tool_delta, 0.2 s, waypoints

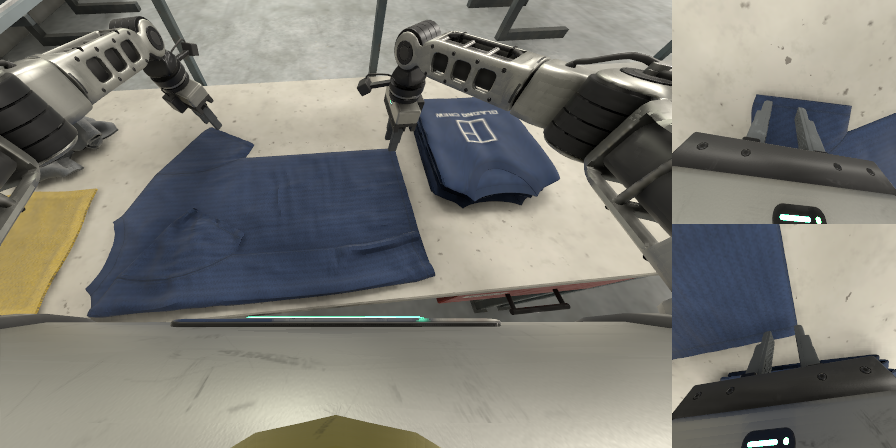R 142 409 460, 0 100 1, -10 -1 100, 30. L -341 408 534, 10 97 20, 84 2 -54, 33. Base. Head 0 62. Camera 1257, 0 88 47, 100 0 0

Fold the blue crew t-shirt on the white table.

R500501507 L499495507500502491500 B500500500
